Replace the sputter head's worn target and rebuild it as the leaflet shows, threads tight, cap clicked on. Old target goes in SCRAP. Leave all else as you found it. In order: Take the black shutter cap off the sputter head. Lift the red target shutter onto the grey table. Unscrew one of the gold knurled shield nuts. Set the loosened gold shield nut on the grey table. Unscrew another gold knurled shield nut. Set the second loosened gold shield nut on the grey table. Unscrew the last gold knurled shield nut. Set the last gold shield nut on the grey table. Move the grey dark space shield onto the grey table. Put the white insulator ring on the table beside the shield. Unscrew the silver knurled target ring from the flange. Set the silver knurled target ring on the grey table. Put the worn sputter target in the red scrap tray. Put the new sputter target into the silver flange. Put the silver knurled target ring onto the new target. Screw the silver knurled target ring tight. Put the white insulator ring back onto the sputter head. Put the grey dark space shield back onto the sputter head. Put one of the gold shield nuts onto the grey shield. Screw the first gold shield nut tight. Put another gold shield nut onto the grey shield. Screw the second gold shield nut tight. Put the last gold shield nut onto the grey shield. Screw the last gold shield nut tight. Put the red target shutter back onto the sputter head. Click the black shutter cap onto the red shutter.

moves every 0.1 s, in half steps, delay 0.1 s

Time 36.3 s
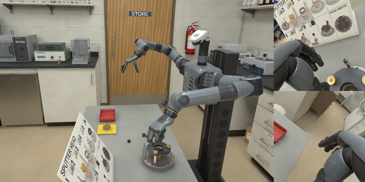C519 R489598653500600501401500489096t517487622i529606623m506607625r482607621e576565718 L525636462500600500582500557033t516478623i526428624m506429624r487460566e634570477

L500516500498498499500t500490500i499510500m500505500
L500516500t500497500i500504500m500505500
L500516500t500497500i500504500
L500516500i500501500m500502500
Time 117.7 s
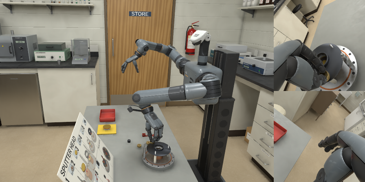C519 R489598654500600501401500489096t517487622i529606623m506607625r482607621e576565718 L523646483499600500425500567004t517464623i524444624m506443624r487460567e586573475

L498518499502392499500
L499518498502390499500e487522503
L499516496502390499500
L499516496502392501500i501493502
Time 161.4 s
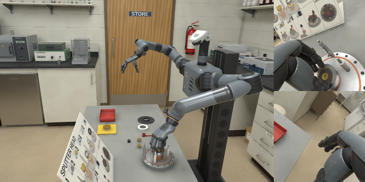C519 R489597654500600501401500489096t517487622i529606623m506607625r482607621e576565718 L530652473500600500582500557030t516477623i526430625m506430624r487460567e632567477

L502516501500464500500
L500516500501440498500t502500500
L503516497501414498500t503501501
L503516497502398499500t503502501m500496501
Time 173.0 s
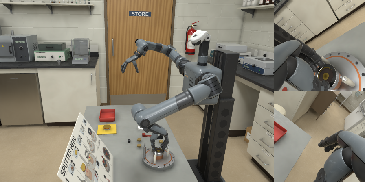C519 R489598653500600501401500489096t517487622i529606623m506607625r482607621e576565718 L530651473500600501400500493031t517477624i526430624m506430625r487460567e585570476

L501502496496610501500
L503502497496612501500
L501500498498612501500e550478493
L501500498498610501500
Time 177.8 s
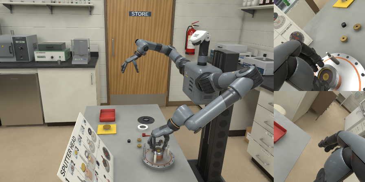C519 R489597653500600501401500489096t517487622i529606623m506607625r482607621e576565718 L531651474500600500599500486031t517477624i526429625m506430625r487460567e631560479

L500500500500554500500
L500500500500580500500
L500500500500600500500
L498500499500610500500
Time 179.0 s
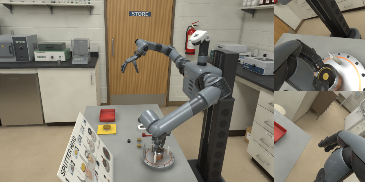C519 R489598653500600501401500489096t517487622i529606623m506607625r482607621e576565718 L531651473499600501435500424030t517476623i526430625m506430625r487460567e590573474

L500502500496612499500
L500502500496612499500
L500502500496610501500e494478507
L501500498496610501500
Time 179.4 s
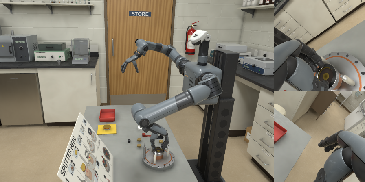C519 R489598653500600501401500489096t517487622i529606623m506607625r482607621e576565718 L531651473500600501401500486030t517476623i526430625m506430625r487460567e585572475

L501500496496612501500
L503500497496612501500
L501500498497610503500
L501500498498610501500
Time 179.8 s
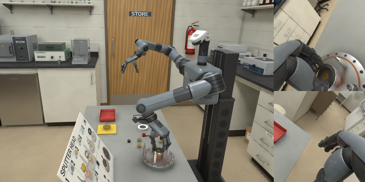C519 R489598653500600501401500489096t517487622i529606623m506607625r482607621e576565718 L530651473500600500423500564030t517476623i526430625m506430625r487460567e590567475

L500500500498610501500
L500500500499610502500
L500500500499610502500
L501500498499612504500e611506509
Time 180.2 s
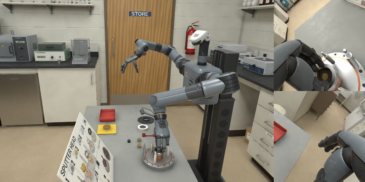C519 R489598653500600501401500489096t517487622i529606623m506607625r482607621e576565718 L530651473501600500495500600030t517476623i526430625m506430625r487460567e607565473

L501500498497598503500
L502506501499556504500
L502512501
L498512499502494501500t500500501
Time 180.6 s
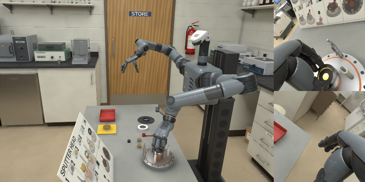C519 R489597653500600501401500489096t517487622i529606623m506607625r482607621e576565718 L531651473500600499557500582030t517476623i526430625m506430624r487460567e625566475

L498516499501480498500
L498516499502456499500t501501501
L501516498502432499500
L500516500502410499500
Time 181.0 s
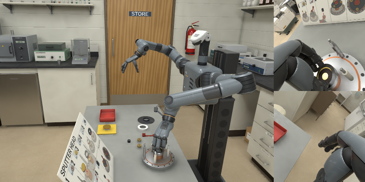C519 R489597654500600500401500489096t517487622i529606623m506607625r482607621e576565718 L531651473500600500545500590029t515476623i526430625m506430624r487460567e621566474

L500516500501396498500t502501500
L500516500501390498500e391500504
L500516500501388498500t503501501
L498516501503390497500m500498501
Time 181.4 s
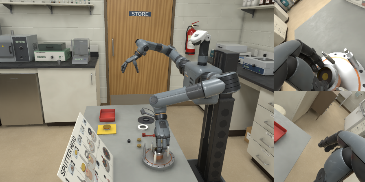C519 R489598654500600500401500489096t517487622i529606623m506607625r482607621e576565718 L531651473499600500475500597030t516476623i526430624m506431624r487460567e602565473

L498516501503390497500i500499501
L498516499502390499500t502502500
L498516499502390499500
L498516501502390499500
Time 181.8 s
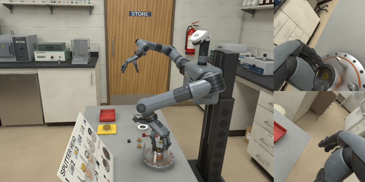C519 R489598654500600500401500489096t517487622i529606623m506607625r482607621e576565718 L531651473500600499408500539030t518476624i526430625m506430625r487460567e586569476

L501516504504388499500e487518501
L501516502504388501500t499499500
L500516500503390503500
L499514498502390501500t497498500
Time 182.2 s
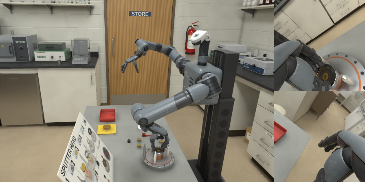C519 R489598654500600500401500489096t517487622i529606623m506607625r482607621e576565718 L531651473501600499405500469032t519478624i526431625m506430625r487460567e585572476

L499514498502390501500i500497501
L499514496502388501500t498497499
L499514496502388501500
L499514498502390501500
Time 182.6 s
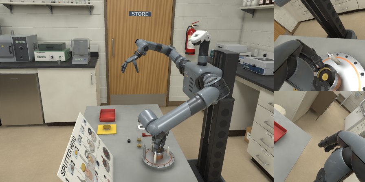C519 R489597654500600500401500489096t517487622i529606623m506607625r482607621e576565718 L531652473500600499457499410032t516478624i525431625m506429625r487460567e594573473

L499514498502390501500t500498500i500496501
L499514498502388501500t501498500m500501500
L501514496502388501500
L499514498502388501500t502499500i500496500
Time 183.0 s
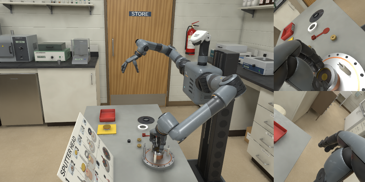C519 R489597654500600500401500489096t517487622i529606623m506607625r482607621e576565718 L531652474500600500536500407029t515476623i526431625m506431625r487460567e612568472

L501514498500392500500e575480520
L501514498502404501500t502499500e557484519
L499514498502414501500t503500501e537484516
L500510500502434501500
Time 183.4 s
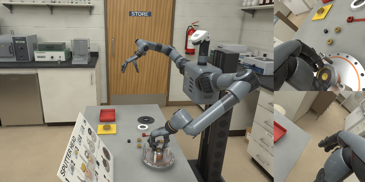C519 R489597654500600500401500489096t517487622i529606623m506607625r482607621e576565718 L531652474500600499591500458030t515476623i526429624m506430625r487460567e628563476

L500500500502466501500
L499496502502498501500t503500500
L498496499501524502500i500501500
L498496499501538502500t499501500i500502500
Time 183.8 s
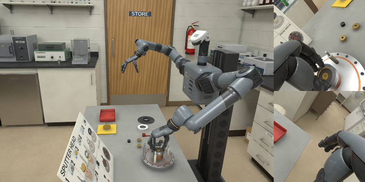C519 R489598653500600501401500489096t517487622i529606623m506607625r482607621e576565718 L531652474501600499599499484031t518476624i526427625m506430625r487460567e631561478

L500498500500540500500i500503500
L500500500500530500500i500502500
L500500500500516500500
L500500500
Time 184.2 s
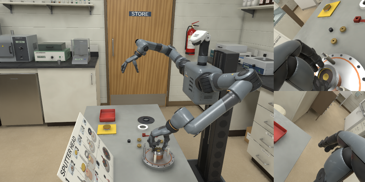C519 R489598653500600501401500489096t517487622i529606623m506607625r482607621e576565718 L531651474500600500590500457031t517477624i526430625m506430625r487460567e629563477

hold
hold
Lt500504500i500496500m500496500
Lt500510500i501490500m500490500
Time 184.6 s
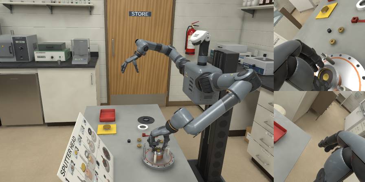C519 R489598653500600501401500489096t517487622i529606623m506607625r482607621e576565718 L531651474500600500590500457031t517477624i526430625m506430625r487460567e628563477

Lt500515500i501485500m500485500
Lt500517500i502484500m500484500
hold
hold
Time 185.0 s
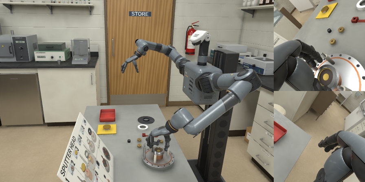C519 R489598653500600501401500489096t517487622i529606623m506607625r482607621e576565718 L531651474500600500590500457064t517493624i527413625m506413625r487460567e628563477

hold
L500498500
hold
hold
hold
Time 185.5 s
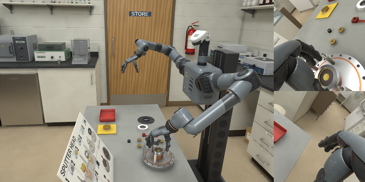C519 R489598653500600501401500489096t517487622i529606623m506607625r482607621e576565718 L531651474500600500590500457071t517497624i527410625m506410625r487460567e629563477

hold
L500510500
L500520500
L500520500
L500514500
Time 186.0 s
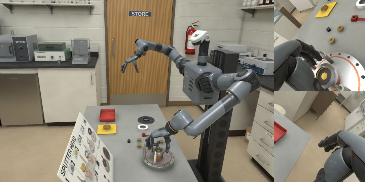C519 R489598653500600501401500489096t517487622i529606623m506607625r482607621e576565718 L531653474500600500590500457071t517497624i527410625m506410625r487460567e628564476

L500510500
L500508500
hold
hold
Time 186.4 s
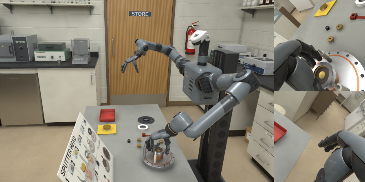C519 R489598653500600501401500489096t517487622i529606623m506607625r482607621e576565718 L531656474500600500590500457071t517497624i527410625m506410625r487460567e627564476

L500500500
hold
Lt500499500i500502500m500503500
Lt500497500i500504500m500505500
Li500504500
Lt500497500i500505500m500505500
Lt500497500i500505500m500505500
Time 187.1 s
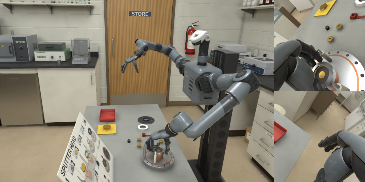C519 R489598653500600501401500489096t517487622i529606623m506607625r482607621e576565718 L531656474500600500590500457065t517495624i527414625m506414625r487460567e627564476

Lt500497500i500505500m500505500
Lt500497500i500505500m500505500
Lt500497500i500505500m500505500
Lt500497500i500500499m500502500
Lt500496500i500499500m500500499
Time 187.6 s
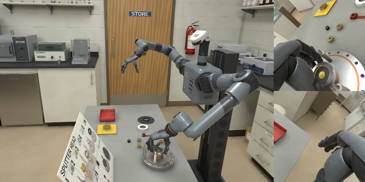C519 R489598653500600501401500489096t517487622i529606623m506607625r482607621e576565718 L530656474500600500590500457055t517491624i527420625m506421625r487460567e627564476

Li500503500m500503499r500500499
Lt500490499i499507500m500507498r500500497
L500500500500498500500t500485498i499509499m500510498
L502500499500490500500r500500497
L502498499500480500500t501484498i499509499m500510498r500500497
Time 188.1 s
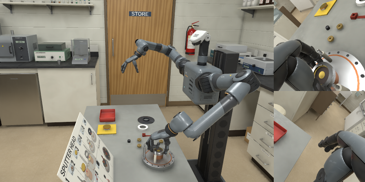C519 R489598653500600501401500489096t517487622i529606623m506607625r482607621e576565718 L530656474500600500591500458052t517489624i526421625m506422624r487460564e627564476

L502498499500474500500r500500497
L502498499500472500500r500500497
L502496499500482500500t501485499i499510499r500500497
L502490499
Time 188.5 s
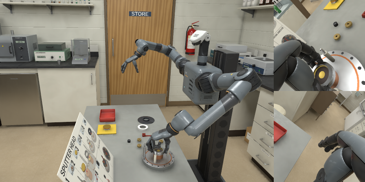C519 R489598653500600501401500489096t517487622i529606623m506607625r482607621e576565718 L531656474500600500597500475052t517489623i527420625m506421624r487460561e629563477

L502486499500498500500r500499497
L502480501
L502474501
L502468501t501484498i499509499r500499499
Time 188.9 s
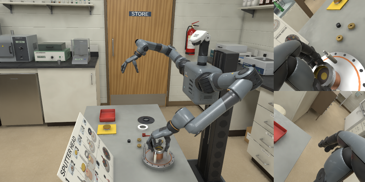C519 R489598653500600501401500489096t517487622i529606623m506607625r482607621e576565718 L531652474500600500597500477052t517490624i526421625m506422624r487459558e630562478

L499462502
L499458504500502500500e515498506
L495450511500508500500
L486446523500520500500
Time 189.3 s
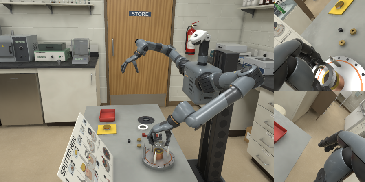C519 R489598653500600501401500489096t517487622i529606623m506607625r482607621e576565718 L531644474500600499597500476052t517490623i526422625m506423624r487458557e633560479

L468464551501542498500
L448484579501564498500
L440500592500582500500
L439506595500592500500
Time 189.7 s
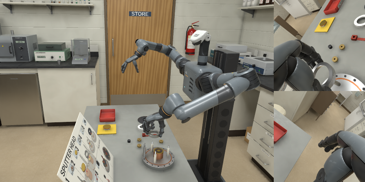C519 R489598653500600501401500489096t517487622i529606623m506607625r482607621e576565718 L523638487500600499582499442052t517490623i526422625m506423624r487458557e627562477

L442516592500594500500
L445526589500594500500
L446538585500594500500
L447546583500594500500e354548527
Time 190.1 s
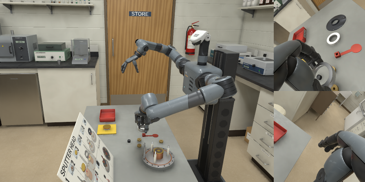C519 R489598653500600501401500489096t517487622i529606623m506607625r482607621e576565718 L511642506500600500523500403052t517490623i526422625m506423624r487458557e601570472

L446550585500594500500e355544548
L448552585499592502500
L453554581499584502500
L460558570499570502500
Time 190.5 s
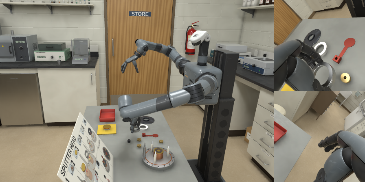C519 R489598653500600501401500489096t517487622i529606623m506607625r482607621e576565718 L499653524500600500455500411052t517490623i526422625m506423624r487458557e569581482

L473558547499548502500
L485556525499528502500
L495544509498512499500
L499530502
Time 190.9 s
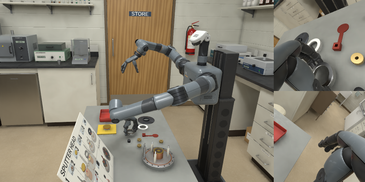C519 R489598653500600501401500489096t517487622i529606623m506607625r482607621e576565718 L494665533500600500429501430052t517490623i526422625m506423624r487458557e553590495

L501514498499500502500
hold
hold
hold
Lt501487499i500506499m500506499
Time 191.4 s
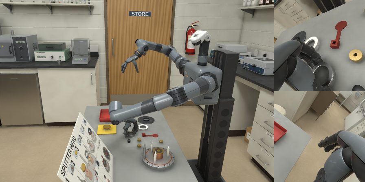C519 R489598653500600501401500489096t517487622i529606623m506607625r482607621e576565718 L494667533500600500429500430052t517490623i526422624m506423625r487458557e552592497

Lt500496500i500502500m500502500
L501506498t500501500i500499500m500499500
Lt500501500i500499500m500499500
Lt500501500i500498500m500498500
Lt500502500i500497500m500497500
Lt500505500i501492500m500492500r500501501
Lt500509500i501487500m500486500r500501505
Li501486500m500486500
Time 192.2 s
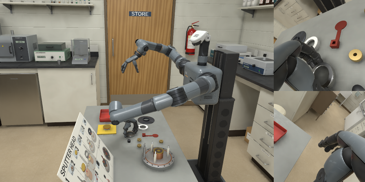C519 R489598653500600501401500489096t517487622i529606623m506607625r482607621e576565718 L494667533500600500428500430058t517494623i527419624m506419624r487458557e552592497

Lt500506500i501489500m500488500r500501506
Lt500499500i501494500m500492500r500501505
Lt500496500i500501500m500497500r500501505
L502502501t500493501i500505501m500504501r500500502
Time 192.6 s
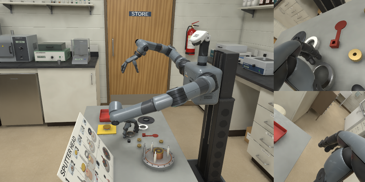C519 R489598653500600501401500489096t517487622i529606623m506607625r482607621e576565718 L494667533500600500429500430080t517502623i528404624m506406624r487460564e552592497

L502498501t501487501i499508501m500509500r500499498
L501494498t501482501i499509501m500511500r500500497
L501480498t501485500i499508500m500509499r500500497
L503462495t500507499i500498499m500496500r500500503
